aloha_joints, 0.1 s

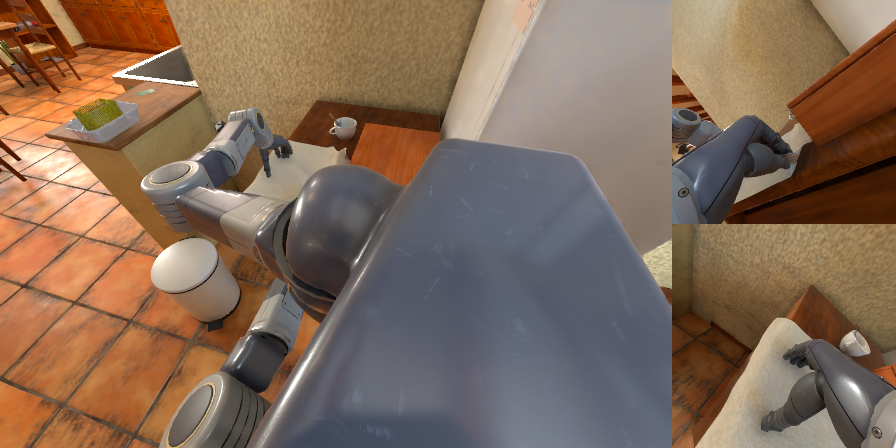R joints 21 82 92 54 -94 -47 17, 444 -705 14, 0 -1 -100, 4 -100 1, 92, tips 15 -7 124, 21 100 126, 3 100 125, -12 101 122, -28 100 105. L joints -73 67 -56 14 -84 -7 138, 214 -563 29, 12 -67 -73, -13 72 -68, 0, tips 9 -44 125, 22 -51 126, 6 -55 128, -12 -47 122, -28 -48 110. Torso joints 608. Camera 53 -78 535, 17 -62 -76, -96 -27 0
[-1.273, 1.169, -0.978, 0.238, -1.470, -0.118, 2.402, 0.00, 0.009, -0.044, 0.125, 0.022, -0.051, 0.126, 0.006, -0.055, 0.128, -0.012, -0.047, 0.122, -0.028, -0.048, 0.110, 0.359, 1.424, 1.607, 0.945, -1.648, -0.820, 0.293, 0.96, 0.015, -0.007, 0.124, 0.021, 0.100, 0.126, 0.003, 0.100, 0.125, -0.012, 0.101, 0.122, -0.028, 0.100, 0.105, 0.608]

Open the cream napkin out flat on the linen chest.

[-1.273, 1.170, -0.982, 0.237, -1.474, -0.118, 2.411, 0.00, 0.020, -0.083, 0.104, 0.019, -0.033, 0.116, 0.005, -0.037, 0.119, -0.012, -0.047, 0.122, -0.028, -0.049, 0.110, 0.344, 1.426, 1.616, 0.956, -1.632, -0.813, 0.272, 0.95, 0.016, -0.007, 0.124, 0.021, 0.100, 0.125, 0.004, 0.100, 0.125, -0.012, 0.101, 0.122, -0.028, 0.100, 0.105, 0.608]
